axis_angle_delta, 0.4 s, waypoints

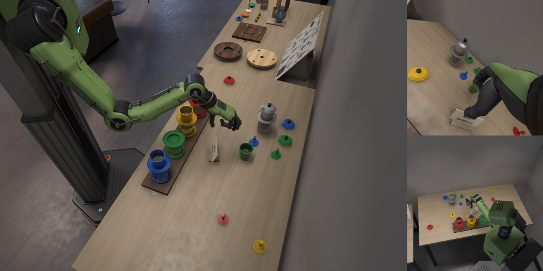R 595 -230 135, -1 0 -100, 97 -24 -1, 66, tips 15 6 124, 24 88 126, 7 87 125, -10 40 66. Base. Camera 435 -897 900, 8 63 -77, 99 -13 0

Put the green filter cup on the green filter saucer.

position: 8.7 -6.1 -5.6; rotation: -0.05 -0.09 -0.99 5.3; gripper: 6.7; thumb: 0.0 0.0 0.0; index: 0.0 0.0 0.0; middle: 0.0 0.0 0.0; ring: 0.0 0.0 0.0
base: 0.0 0.0 0.0
